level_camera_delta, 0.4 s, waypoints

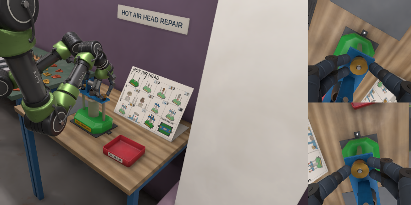R -187 501 996, -1 100 -1, -68 -1 -73, 26, tips 0 -22 145, 12 21 146, -12 22 147. L -311 500 1090, -1 100 -1, 25 1 97, 30, tips 0 24 145, 12 -23 146, -12 -23 147. Base. Camera 706, 5 46 89, 99 -10 0

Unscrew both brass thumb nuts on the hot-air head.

R465495493501516499502t500499500i500502500m500501500 L473496477501516499501t500500500i500499500m500500500 B500500500
